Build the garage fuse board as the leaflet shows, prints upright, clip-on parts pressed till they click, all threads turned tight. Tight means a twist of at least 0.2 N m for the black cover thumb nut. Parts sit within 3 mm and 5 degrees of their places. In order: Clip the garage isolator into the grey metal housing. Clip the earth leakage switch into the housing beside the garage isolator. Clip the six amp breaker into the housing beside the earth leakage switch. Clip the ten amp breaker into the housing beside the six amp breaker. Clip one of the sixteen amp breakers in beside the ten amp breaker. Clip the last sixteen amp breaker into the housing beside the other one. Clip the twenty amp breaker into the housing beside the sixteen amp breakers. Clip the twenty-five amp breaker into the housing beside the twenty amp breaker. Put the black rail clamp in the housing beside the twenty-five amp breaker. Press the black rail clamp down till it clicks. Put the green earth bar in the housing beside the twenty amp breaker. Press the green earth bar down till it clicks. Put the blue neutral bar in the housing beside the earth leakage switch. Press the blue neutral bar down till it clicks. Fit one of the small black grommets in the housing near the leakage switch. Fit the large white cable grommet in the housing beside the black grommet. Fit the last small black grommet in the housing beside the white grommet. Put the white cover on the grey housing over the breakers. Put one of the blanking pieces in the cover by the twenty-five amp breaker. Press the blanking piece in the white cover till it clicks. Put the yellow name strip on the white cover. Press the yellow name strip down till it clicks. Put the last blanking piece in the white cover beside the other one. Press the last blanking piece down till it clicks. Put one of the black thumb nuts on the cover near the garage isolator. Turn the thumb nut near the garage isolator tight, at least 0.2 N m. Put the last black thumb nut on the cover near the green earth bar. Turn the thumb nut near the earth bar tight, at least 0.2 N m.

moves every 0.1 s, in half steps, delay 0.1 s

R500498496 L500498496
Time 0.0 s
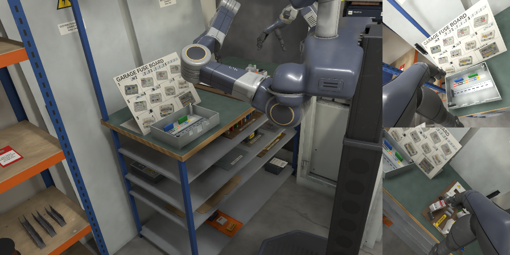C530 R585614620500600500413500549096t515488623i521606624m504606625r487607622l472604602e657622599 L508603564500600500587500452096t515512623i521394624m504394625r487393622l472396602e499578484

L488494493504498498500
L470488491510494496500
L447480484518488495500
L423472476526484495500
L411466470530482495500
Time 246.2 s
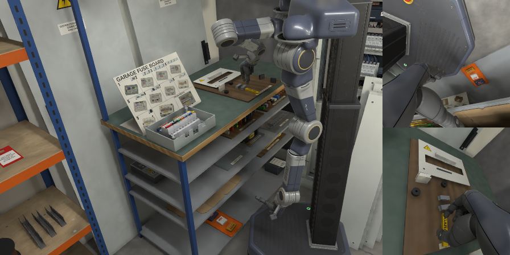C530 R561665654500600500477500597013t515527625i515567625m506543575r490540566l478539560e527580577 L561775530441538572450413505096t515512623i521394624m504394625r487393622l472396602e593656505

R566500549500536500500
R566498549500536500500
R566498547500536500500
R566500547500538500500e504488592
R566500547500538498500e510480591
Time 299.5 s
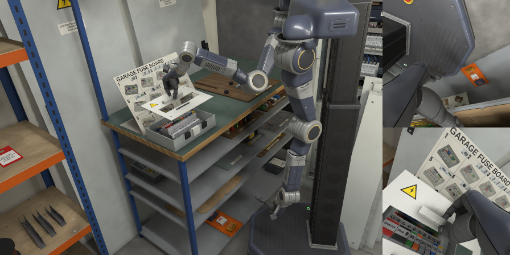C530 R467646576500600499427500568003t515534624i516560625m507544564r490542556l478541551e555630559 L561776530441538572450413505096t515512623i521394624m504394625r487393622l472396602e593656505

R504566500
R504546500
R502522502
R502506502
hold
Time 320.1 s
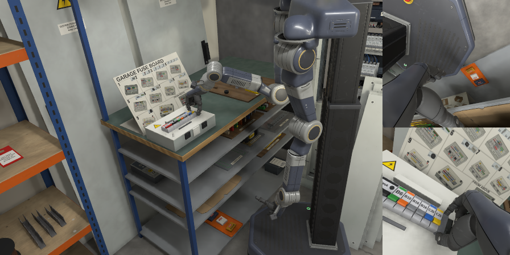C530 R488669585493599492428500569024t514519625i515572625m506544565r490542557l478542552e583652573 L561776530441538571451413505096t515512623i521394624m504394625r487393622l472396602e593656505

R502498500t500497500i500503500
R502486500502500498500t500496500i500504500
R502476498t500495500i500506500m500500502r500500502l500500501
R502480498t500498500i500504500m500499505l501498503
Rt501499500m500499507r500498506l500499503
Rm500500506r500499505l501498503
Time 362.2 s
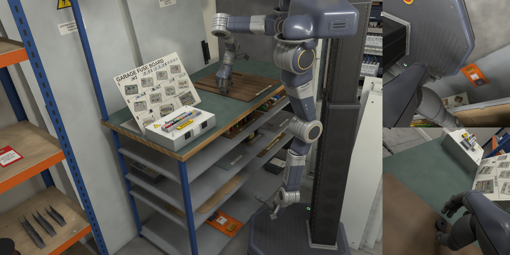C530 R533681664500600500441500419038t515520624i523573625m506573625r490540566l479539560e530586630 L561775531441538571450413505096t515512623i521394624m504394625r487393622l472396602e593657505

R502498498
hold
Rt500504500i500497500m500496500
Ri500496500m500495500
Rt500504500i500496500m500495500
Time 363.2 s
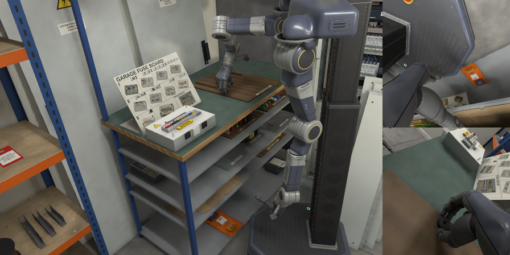C530 R533682664499600500441500419022t515527624i523566625m506564626r490540566l479539560e530587630 L561775531441538571451413505096t515512623i521394624m504394625r487393622l472396602e593657505

Rt500499500i500496500m500500499
Ri500495500m500501499
Rt500502499i500499500m500498499
Rt500508498i500499499m500495499r500500499l500500499
Rr500500497l500500497
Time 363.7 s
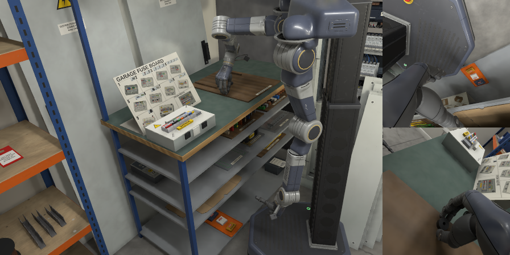C530 R533682664499600500441500419020t515526624i524562626m506561625r490540566l479539560e530587630 L561775531441538571451413505096t515512623i521394624m504394625r487393622l472396602e593657505

R502496498t500507499
R502490498i499498499r500500497l500500497
R500472498r500500497
R500452498l500501498
R502430498
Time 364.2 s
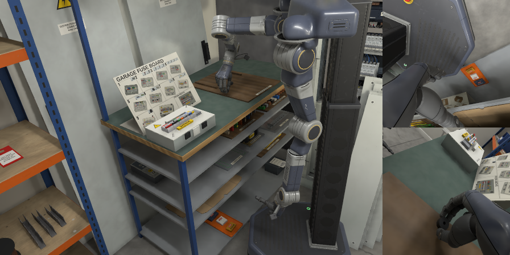C530 R533678664499600500441500419019t515527624i523562625m506561626r490540562l479539556e529584628 L561775531441538571451413505096t515512623i521394624m504394625r487393622l472396602e593657505

R500416494i500498500r500501499e495446480
R489418475e492440462
R478430453500498500500t500507499i500497500r499501499l500500499e489446441
R465456428m500495498r499501498e487460425
R456482414500498498500l500501498e490470417
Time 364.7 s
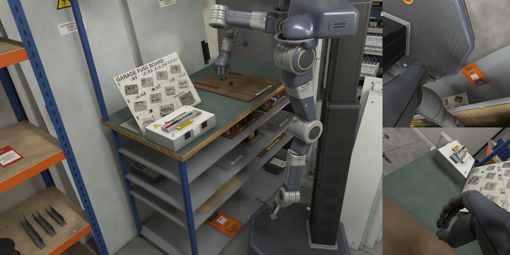C530 R530658657499600501442500419019t515527625i524562625m506561626r490541560l478540554e527570615 L561775531441538571451413505096t515512623i521394624m504394625r487393622l472396602e593657505

R454496408500496500500t500508498i499497499r500501498e494476416
R454498408e500480420
R454498408498498500500e504482418
R454498408500498500500e510482418
R454500408500498500500e516480425
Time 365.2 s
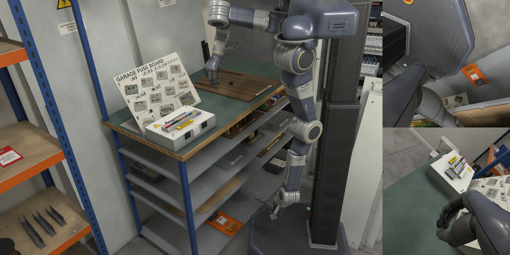C530 R517657634500600500444500417019t515527625i523562625m506561625r490542558l478541553e526565596 L561776531441538571450413505096t515512623i521394624m504394625r487393622l472396602e593657505

R454500408500496500500e517488427
R454498410e520506417
R454498410500498500500e524508419
R456498408498498502500e527498431
R454498408498498502500e526492447
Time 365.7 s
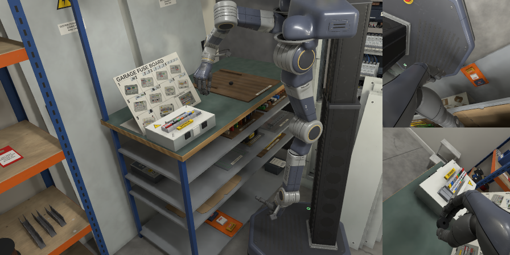C530 R502657606500600501446501416019t515527625i523562625m506561625r490542558l478541553e533563570 L561776530441538571450413505096t515512623i521394624m504394625r487393622l472396602e593657505

R454500410500496500500e529508441
R454498412e531518437
R454498410500498502500e531530439
R454498410500498502500e528528449
R456500410
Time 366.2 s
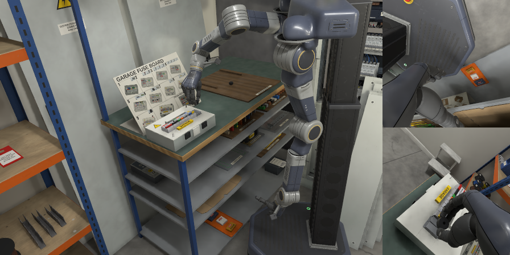C530 R490657583500600500448500414019t515527625i523562625m506561625r490542558l478541553e540566557 L561775530441538572450413505096t515512623i521394624m504394625r487393622l472396602e593657505

R454498410498498502500
R454498410498496502500
R454500412e511510486
R456498412500498500500e506512490
R456496412500498502500e502520492
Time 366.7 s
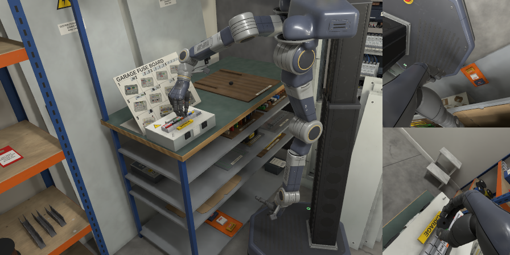C530 R477657558500600500450500413019t515527625i523562625m506561625r490542558l478541553e545571549 L561776530441538571450413505096t515512623i521394624m504394625r487393622l472396602e593657505

R460502420500498502500e498522498
R467508434500498502500
R480512459
R491512480
R496508494
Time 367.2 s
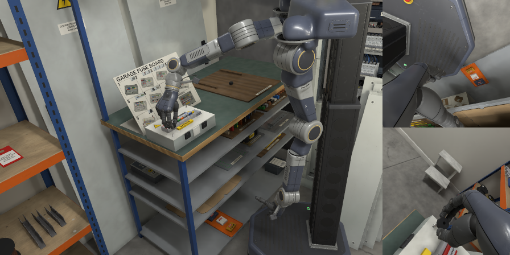C530 R466659538500600500452500412019t515527625i523562625m506561625r490542558l478541553e544577548 L561776530441538571450413505096t515512623i521394624m504394625r487393622l472396602e593657505

R502502500498500500500
hold
R502498502
hold
R502500502
R502514504
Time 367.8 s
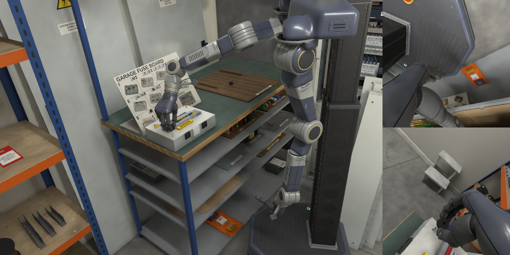C530 R466660537500600500452500412019t515527625i523562625m506561625r490542558l478541553e544578549 L561776530441538571450413505096t515512623i521394624m504394625r487393622l472396602e593657505

R502526506
R502528506
R502524504
R502520502
R502516500500504500500
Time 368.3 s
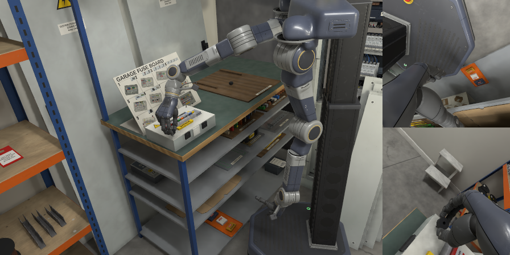C530 R465666538500600500452500412019t515527625i523562625m506561625r490542558l478541553e543582550 L561776530441538571450413505096t515512623i521394624m504394625r487393622l472396602e593657505

R502508500500528500500e515494485
R502502500500554500500e536482466
R502502502500566500500
R502502500500570500500
R502502500502570500500t502508498i500498499m499495498e548498462
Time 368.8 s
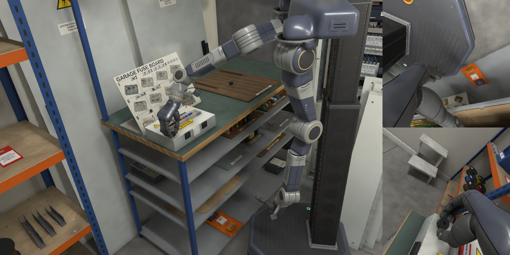C530 R465668538500600499426500433019t515527625i523562625m506560625r490542558l478541553e549581544 L561775530441538571451413505096t515512623i521394624m504394625r487393622l472396602e593657505

R504502502502568500500
R504502500500562500500
R502502500500558500500
R502500500500544500500
R502500498500520502500
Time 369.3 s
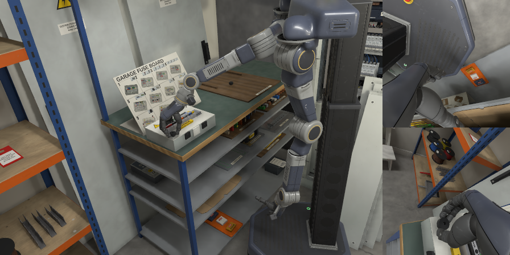C530 R465668538500600500400500492019t515527624i524561625m506560625r490542558l478541553e562587534 L561776530441538571450413505096t515512623i521394624m504394625r487393622l472396602e593657505

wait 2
Rt502506499i500499500m500497499
Rt500502500m500499500
Rt500499500i500501500m500501500
Rt500498500i500502500m500502500
R504500500t500497500i500504500m500504500
Rt500496500i500505500m500504500
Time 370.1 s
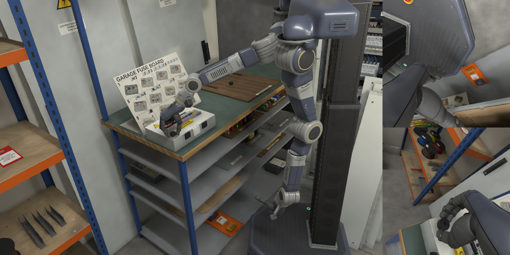C530 R465669538500600500400500497022t514525625i524562625m506561625r490542558l478541553e563587534 L561776530441538571450413505096t515512623i521394624m504394625r487393622l472396602e593657505

Ri500507500m500510500r500500502l501498502
Rt501499500i500506501r500500504l500499504
Rr500499504
Ri500502500m501501500r500500503l500500503
R502498502500498500500r500500502
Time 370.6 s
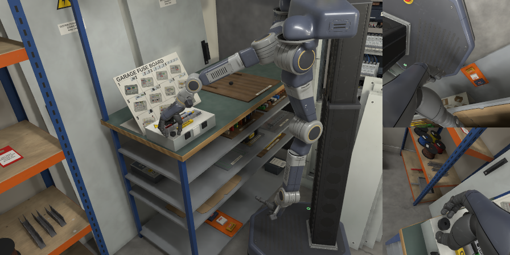C530 R465669538500600500400500497035t515521625i524571626m506572625r490542562l478540556e563587534 L561776530441538571450413505096t515512623i521394624m504394625r487393622l472396602e593657505

R502500502500478498500r500500502l500500502e477470513
R502500502500456498500r500500502
R502498502500446500500l501500501
R500498504500448502500r500499501
R489496516500468502500r500499501l501499501
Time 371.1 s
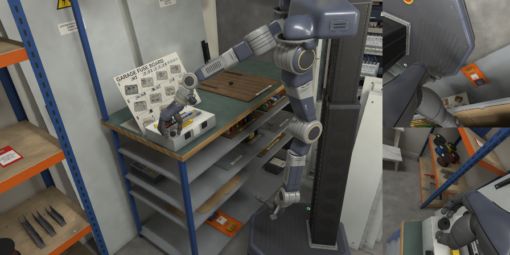C530 R466669538501600500405501470035t515522625i524572625m507572625r490542565l478540559e556580538 L561776530441538572450413505096t515512623i521394624m504394625r487393622l472396602e593656505

R479496523
R486498501e481504513
R497500474
R506498460
R516498457
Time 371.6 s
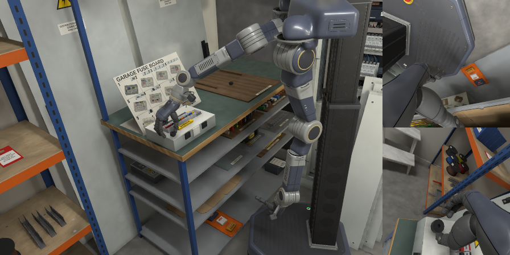C530 R462669538500600501410500457039t510517625i524572625m507572625r490541566l479539560e552581541 L561776530441538571450413505096t515512623i521394624m504394625r487393622l472396602e593657505

R539498472t507508499
R552498496t507511499
R535500528t502504499e514478493
R508498550t499500500e483488511
R489498560e473496519
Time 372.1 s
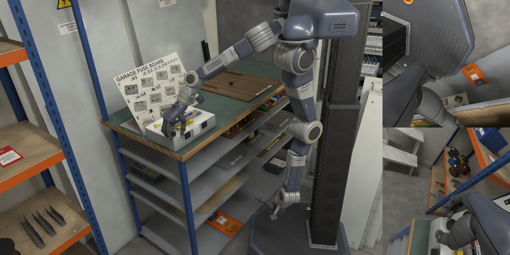C530 R470668536500600500410500457034t516523624i524572625m507574625r490541566l479539560e556577538 L561776530441537571451413504096t515512623i521394624m504394625r487393622l472396602e593657505

R481502557
R471502527m499494499
R466500490i498493499m500499500
R476498465t500499500i499498500
R492500460
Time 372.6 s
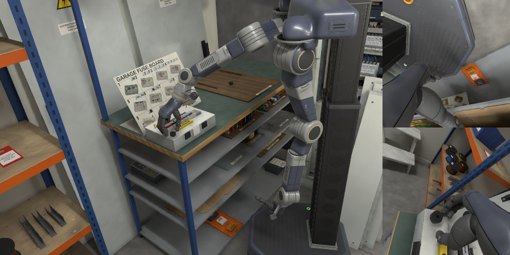C530 R463668542500600500410500457034t515522624i524572625m506571625r490541566l479539560e551579542 L561776530441538571450413505096t515512623i521394624m504394625r487393622l472396602e593657505

R506498456i500501500
R518498457e517498487
R537498472t507508500e525480483
R550498498t507510500e531476479
R535500530t502504500e512482493
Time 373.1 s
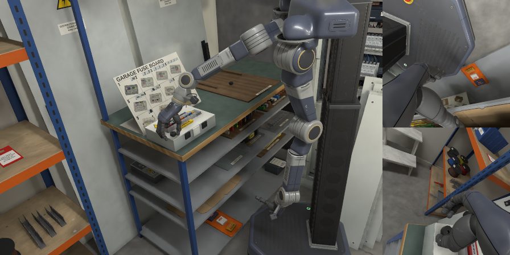C530 R466668533500600500410500457037t514519624i523572625m507572625r490541566l479539560e555580539 L561775530441538571450413505096t515512623i521394624m504394625r487393622l472396602e593657505

R508498550t499500500
R491500560
R481502557
R471502527i499496500m499494499
R465500488i499493500m499498500
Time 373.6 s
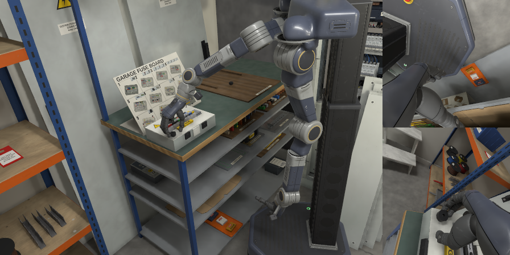C530 R467668543500600500410500457038t515522624i524578626m507573625r490541566l479539560e553578540 L561776530441538571450413505096t515512623i521394624m504394625r487393622l472396602e593657505

R476498465m499500500
R492498460i500499500m500501500e502508498
R506498458i500501500e510502492
R518498457t504502500
R539498472t508507500
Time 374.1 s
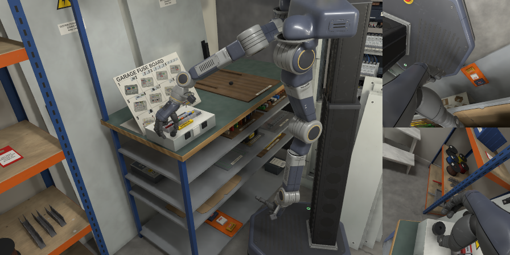C530 R462669537500600501410501457041t508516624i523571626m506572625r490541566l479539560e552581541 L561775530441538571451413505096t515512623i521394624m504394625r487393622l472396602e593656505

R552498496t508510500
R535500528t502504500
R508498548t499500500e488488509
R489498560e471490521
R481500559m499495499e467502522
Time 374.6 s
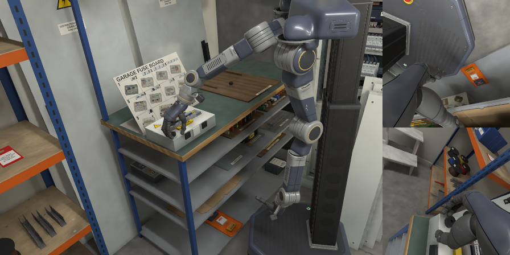C530 R470668537500600500410500457036t516523624i523572626m507577626r490541566l479539560e557578538 L561776530441537571451413505096t515512623i521394624m504394625r487393622l472396602e593657505

R471502527i499496499m499494499
R465502488i499492499m500498500
R476498465i500497500
R492498460i501500500m500501500
R506498458i500501500m500501500
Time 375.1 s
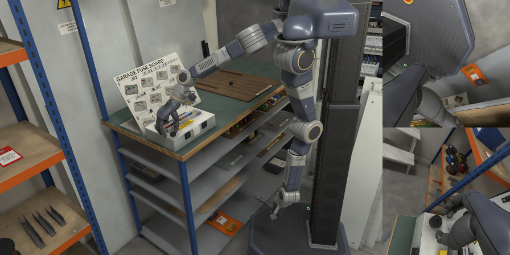C530 R462669540500600500410500457034t515522624i524571625m506571625r490541566l479539560e551581542 L561776531441538571450413505096t515512623i521394624m504394625r487393622l472396602e593657505

R518498457
R537498472t507507500e527484481
R550498496t507510500e529470481
R535498530t502504500
R508498550t499500500
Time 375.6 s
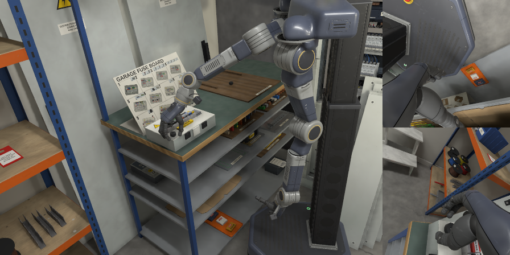C530 R470669534500600500410500457034t516523625i524572625m506572625r490541566l479539560e557578537 L561776530441537572450413505096t515512623i521394624m504394625r487393622l472396602e593657505

R489500560
R481502557m499494499
R471502527m500494499
R465500488i499493500m500499500
R476498465i500498500e490512508
